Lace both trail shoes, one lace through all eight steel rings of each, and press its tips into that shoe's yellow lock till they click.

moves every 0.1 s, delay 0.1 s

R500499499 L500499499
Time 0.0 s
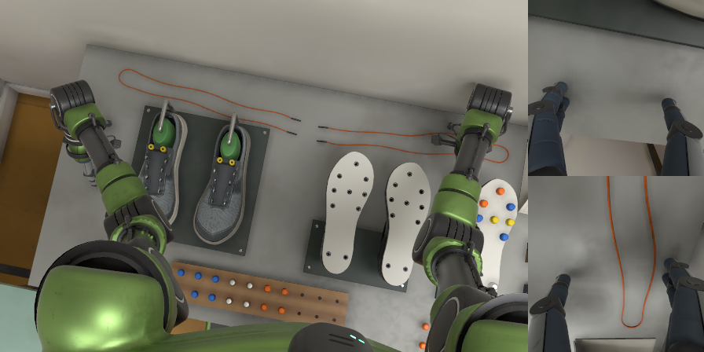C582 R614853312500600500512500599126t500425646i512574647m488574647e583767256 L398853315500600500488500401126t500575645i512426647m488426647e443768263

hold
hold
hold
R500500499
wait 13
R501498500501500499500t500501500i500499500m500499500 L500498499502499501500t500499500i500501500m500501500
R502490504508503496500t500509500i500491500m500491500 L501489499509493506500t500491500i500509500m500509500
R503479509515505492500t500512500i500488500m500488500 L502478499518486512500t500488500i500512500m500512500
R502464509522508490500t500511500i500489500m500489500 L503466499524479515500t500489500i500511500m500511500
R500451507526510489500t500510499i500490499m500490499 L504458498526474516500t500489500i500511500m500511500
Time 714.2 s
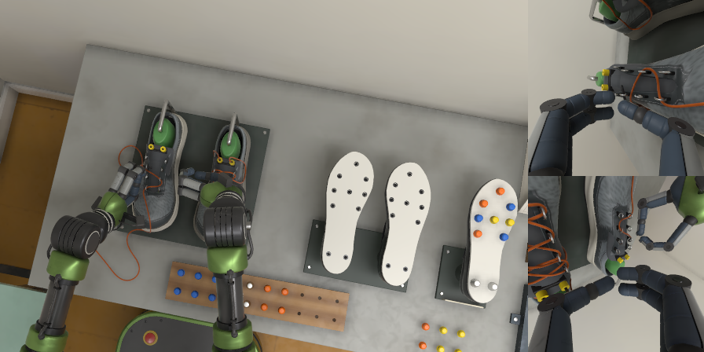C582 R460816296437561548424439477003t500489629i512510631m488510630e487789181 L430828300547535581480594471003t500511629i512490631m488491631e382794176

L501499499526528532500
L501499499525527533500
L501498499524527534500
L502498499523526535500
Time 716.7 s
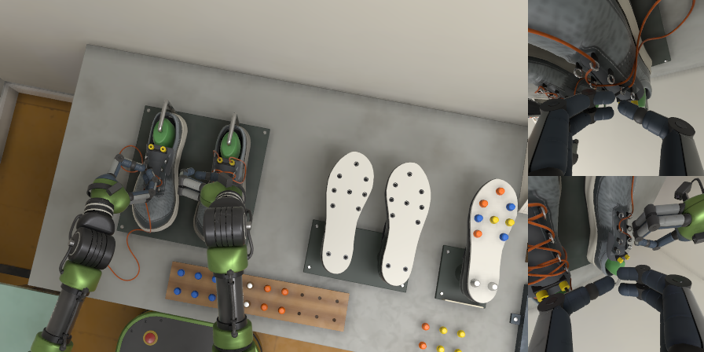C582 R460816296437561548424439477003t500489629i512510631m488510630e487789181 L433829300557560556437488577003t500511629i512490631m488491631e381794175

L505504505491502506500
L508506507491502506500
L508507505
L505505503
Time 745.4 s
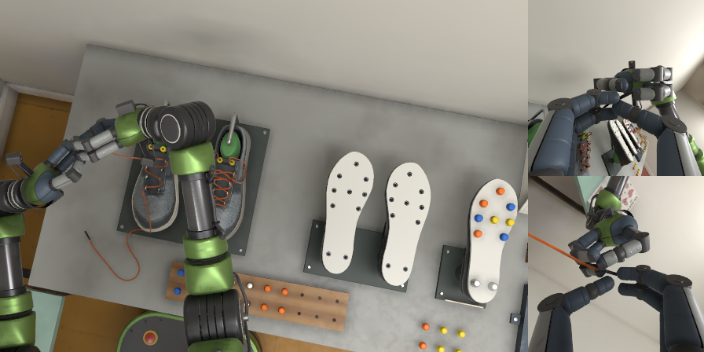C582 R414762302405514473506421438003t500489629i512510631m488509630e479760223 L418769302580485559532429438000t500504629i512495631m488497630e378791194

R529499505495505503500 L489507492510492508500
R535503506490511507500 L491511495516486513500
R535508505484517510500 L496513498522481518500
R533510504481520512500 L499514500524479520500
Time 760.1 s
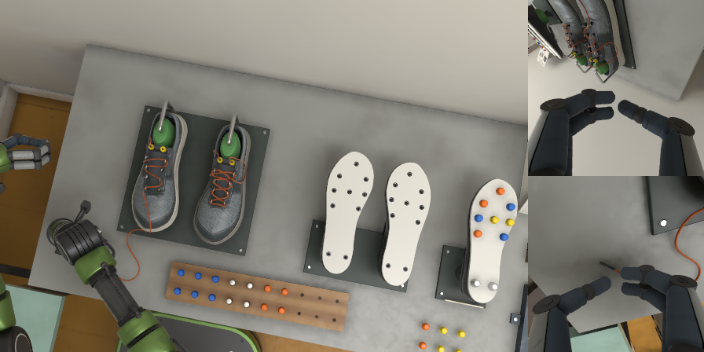C582 R393856260504600493592493462011t500485629i512514631m488513631e458779191 L384806310576556532436557552003t500511630i512490631m488491631e373788202

hold
hold
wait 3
R502500498
hold
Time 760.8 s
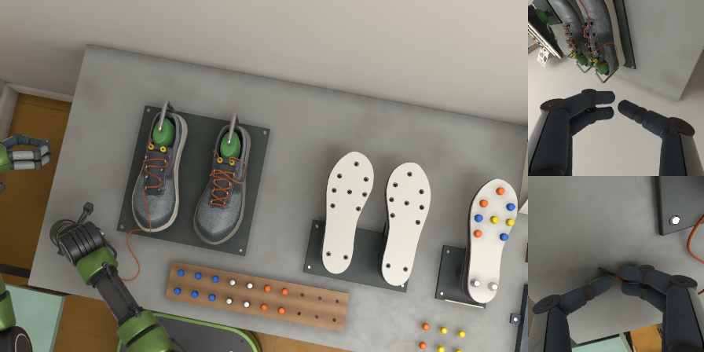C582 R392858260504600493592493462011t500486629i512514631m488513631e458779191 L384806310576556532436557552003t500511630i512490631m488491631e373788202

Rt500504501i500496500m500496500
Ri500495500m500495500
Rt500504500i500495500m500495500
Rt500505500i500495500m500495500
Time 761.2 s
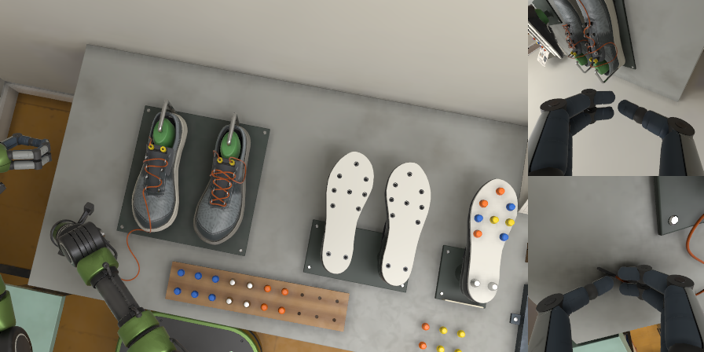C582 R393858260504600493592493462003t500489629i512510631m488509631e458779191 L384806310576556532436557552003t500511630i512490631m488491631e373788202

Rt500505500i500495500m500495500
Rt500502500i500498500m500498500
Rt500501499i500498499m500498499
Rt500503498i500496498m500496498
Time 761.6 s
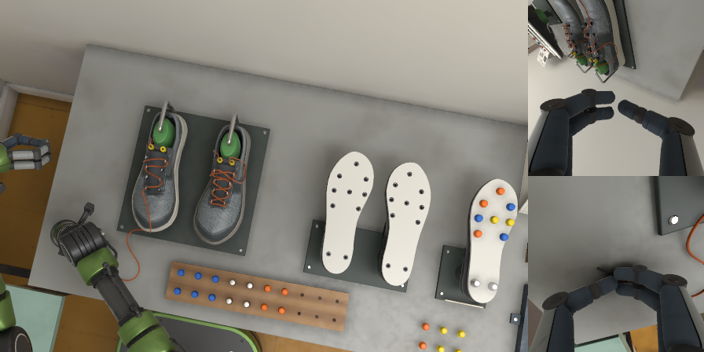C582 R393858260504600493592493462000t500493629i512506631m488506631e458779191 L384806310576556532436557552003t500511630i512490631m488491631e373788202

hold
hold
R501492499
R500486499t500503499
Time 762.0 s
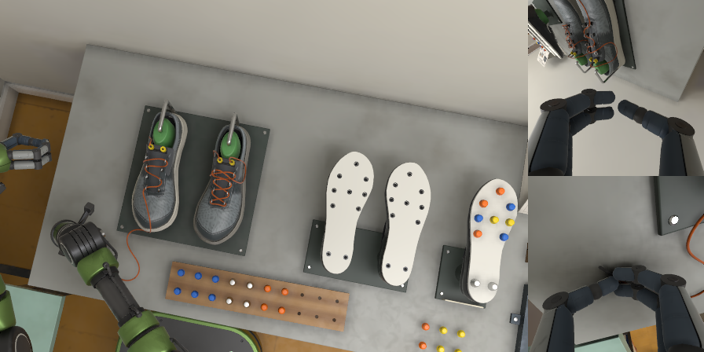C582 R393858260504600493592493462000t500494628i512505630m488504630e458779191 L384806310576556532436557552003t500511630i512490631m488491631e373788202

R501480499 L501499498
R501479499t500502499
R501483499t500501500i500498499m500499500
hold
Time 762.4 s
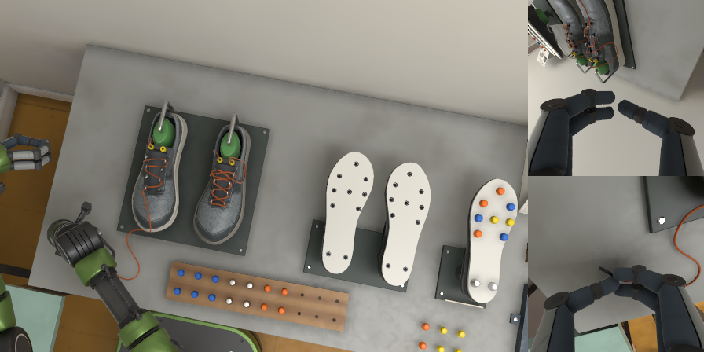C582 R393852260504600493592493462000t500495628i512505631m488504630e459780190 L384806310576556532436557552003t500511630i512490631m488491631e373788202

hold
hold
hold
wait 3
R500490499
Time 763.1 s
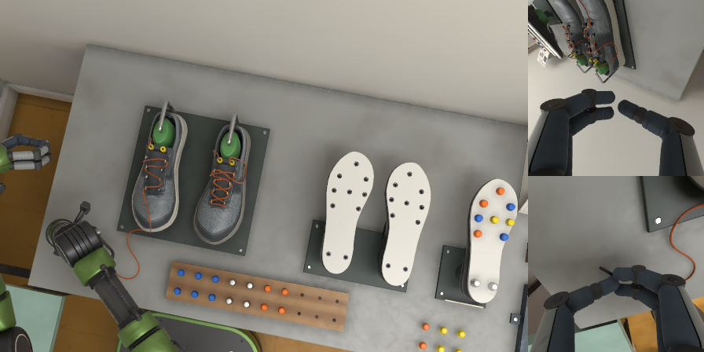C582 R393851260504600493592493462000t500495628i512505631m488504630e459780190 L384806310576556532436557552003t500511630i512490631m488491631e373788202

R501480499501500500500
R503466498504499501500
R506456497507499502500
R509444496513498504500
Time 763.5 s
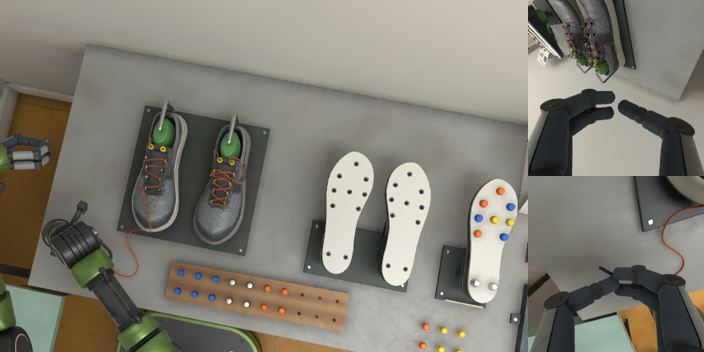C582 R393842260503600497593496463000t500495628i512505631m488504630e461782187 L384806310576556532436557552003t500511630i512490631m488491631e373788202

R512434496517498505500
R514428496520497506500
R515424496522497507500t500502499i500497498m500498499
R516423496523497507500
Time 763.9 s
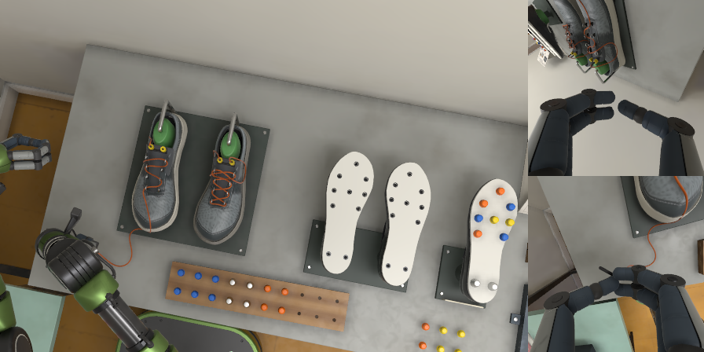C582 R397818260496598518593511466000t500495628i512505631m488504630e468787178 L384806310576556532436557552003t500511630i512490631m488491631e373788202

R516423495523497507500
R516423496523497506500
R516424496522497506500
R515423497522497506500
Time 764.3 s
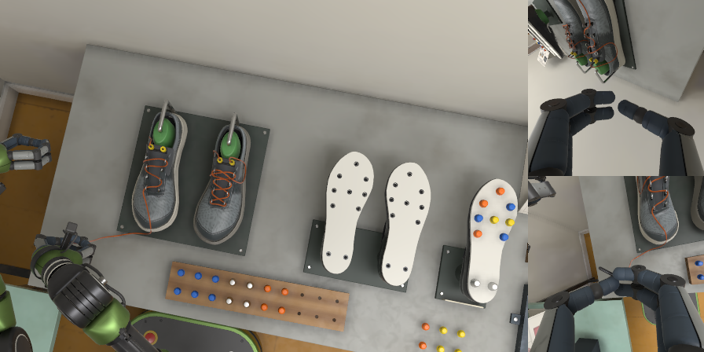C582 R402792259486589544593527475000t500495628i512505631m488504630e472790171 L384806310576556532436557552003t500511630i512490631m488491631e373788202

R515424498522497507500
R513424503522498506500
R509425510521499505500
R504427520519499502500
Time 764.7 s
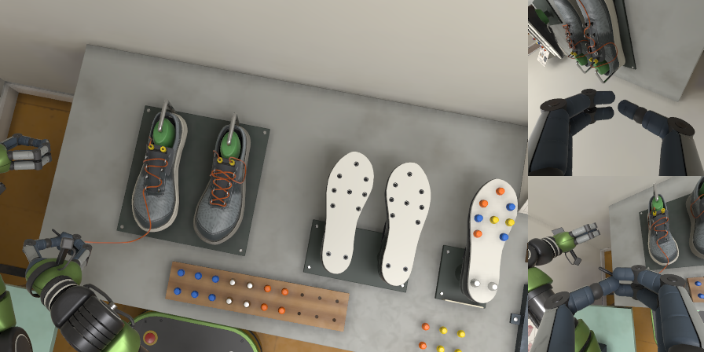C582 R406765261478574564591539486000t500495628i512505631m488504630e473790172 L384806310576556532436557552003t500511630i512490631m488491631e373788202

R499431529517500501500
R494435538514501499500t500501500i500498499
R491441544512502497500
R491459548509501493500
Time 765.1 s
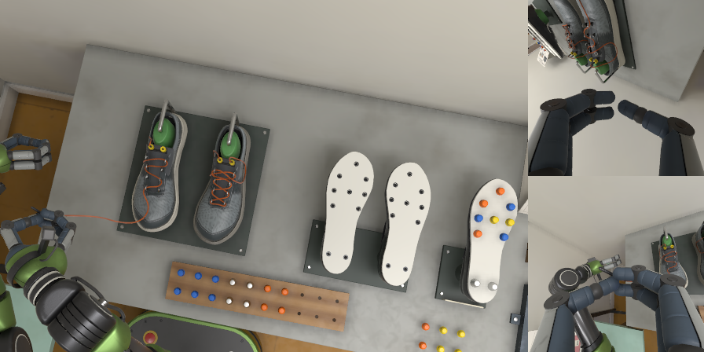C582 R404743273479561576591541492000t500495628i512505631m488504630e463783186 L384806310576556532436557552003t500511630i512490631m488491631e373788202

R492482548505501488500
R496518537499500485500
R500547522494500483500
R504568510491499483500t500502499i500497498
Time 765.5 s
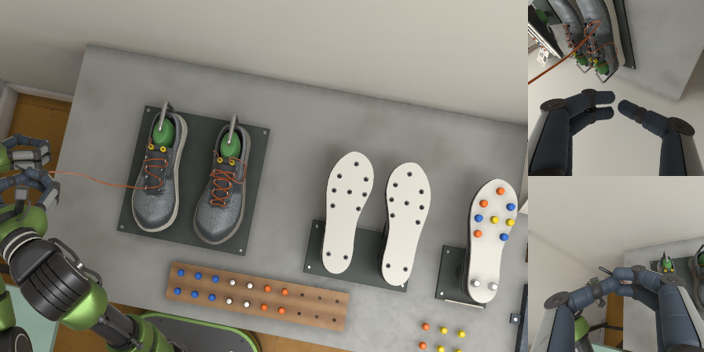C582 R402744288489563577596526492000t500495629i512505631m488504630e458777195 L384806310576556532436557552003t500511630i512490631m488491631e373788202

R506575503490499483500
R508576500489498483500
R510576497489498483500t500501499i500498498
R512574494488498484500t500501500
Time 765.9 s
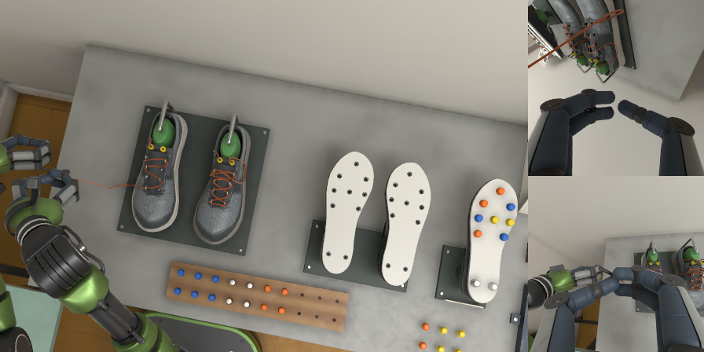C582 R405770289502573569600504492000t500495628i512505631m488504630e461780191 L384806310576556532436557552003t500511630i512490631m488491631e373788202

R514572491488498485500
R516567488489497486500i500498499
R517564486490497486500
R517561486490497487500
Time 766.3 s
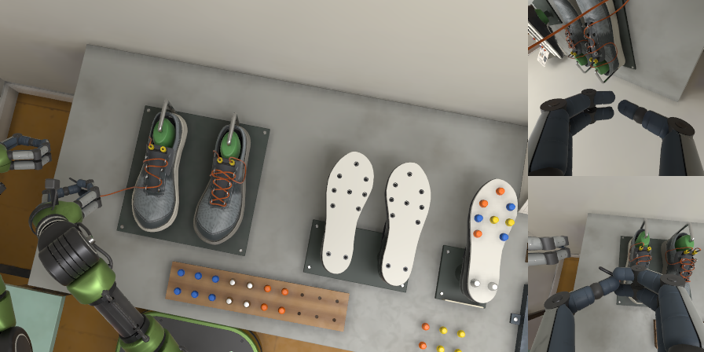C582 R410795285514579559599486496000t500495629i512505631m488504630e464783186 L384806310576556532436557552003t500511630i512490631m488491631e373788202

R518558486490497488500
R521553487491498489500
R526547488492500491500
R532538491494503493500
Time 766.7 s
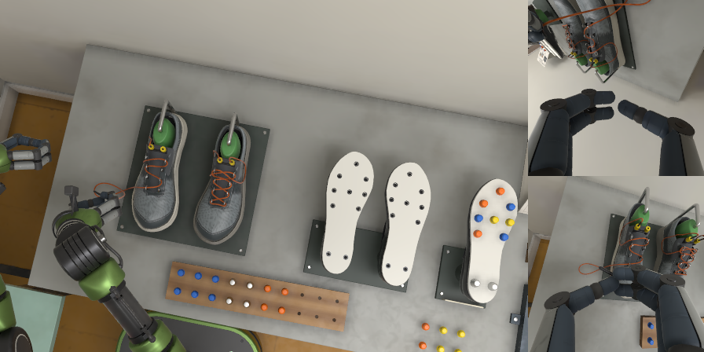C582 R417814281524583551596472501000t500495629i512505631m488504630e467785183 L384806310576556532436557552003t500511630i512490631m488491631e373788202

R538528494496505496500 L502499498500501500500
R542521496497505497500 L510502494499502500500
R542517498497502497500 L519506490499504500500
R539517500495496496500 L529509485498506500500
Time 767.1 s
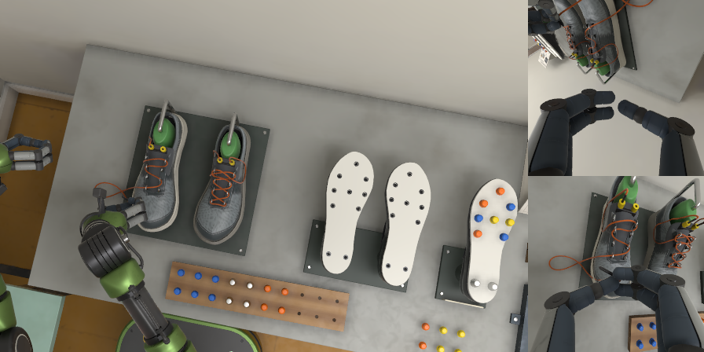C582 R431823280530584546594467498000t500495629i512505631m488504630e472788180 L387807309577556530437558552003t500511630i512490631m488491631e374789202

R535517503494489495500 L535511482497508500500
R531517505493483494500 L538512480497508500500
R528517507492479494500 L539513480497508500500
R524517508492479494500 L538513480497508500500
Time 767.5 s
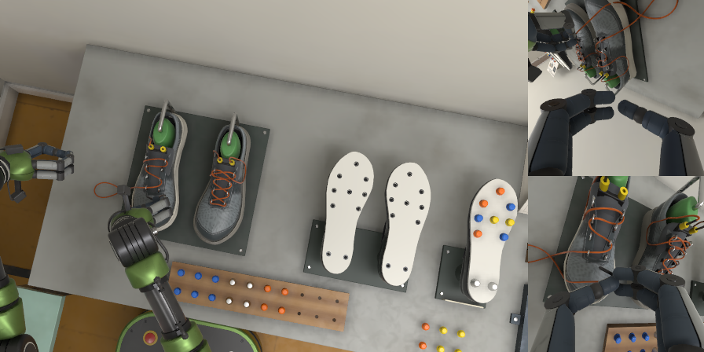C582 R442829282528585544591461516000t500495629i512505631m488504630e476788181 L399811303579557521442559556003t500511630i512490631m488491631e377790198

R520517508493481495500 L537513480497508500500
R514516508495486496500 L533511483497508500500
R509515507497491497500 L527509485498506500500
R505510505 L517505490
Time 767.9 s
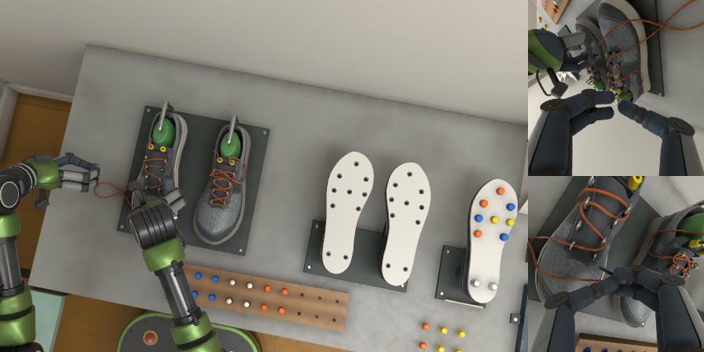C582 R447836285525587543584458535000t500495629i512505631m488504630e477786186 L411815297581558512447561559003t500511630i512490631m488491631e379791196

hold
L503500498500501499500
L501499499
hold
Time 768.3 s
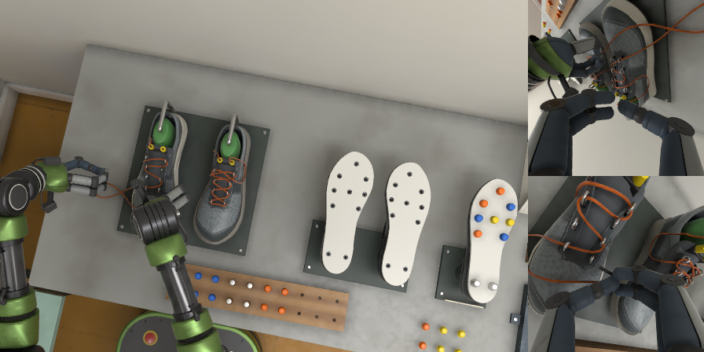C582 R447837286525587543583458537000t500495629i512505631m488504630e476786186 L413816296581557511449562559003t500511630i512490631m488491631e380791195

hold
R501504501
R501507503
R500507503
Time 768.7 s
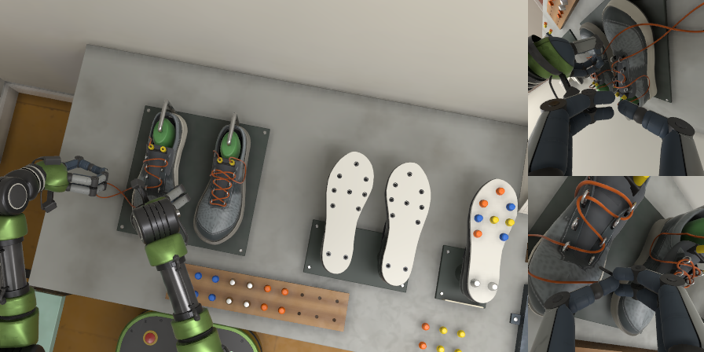C582 R448838286525587543583458537000t500495629i512505631m488504630e476786187 L413816296582557511449562560003t500511630i512490631m488491631e379791195

R500503502
hold
hold
hold
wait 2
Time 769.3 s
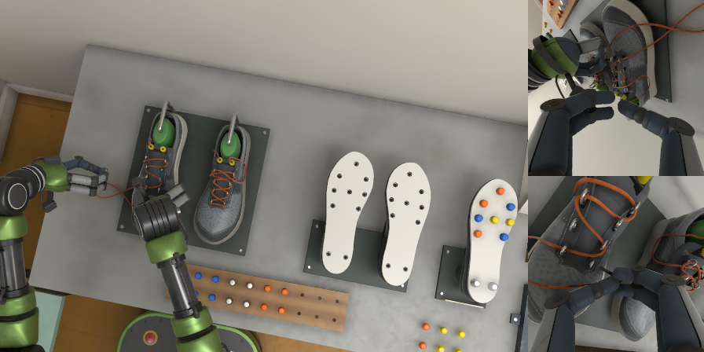C582 R447839287525587543583458536000t500495629i512505631m488504630e476785187 L413816296582557511449562560003t500511630i512490631m488491631e379791195

R500499499500500502500
R499499499501501503500
R497499499
R495500499
R494500500
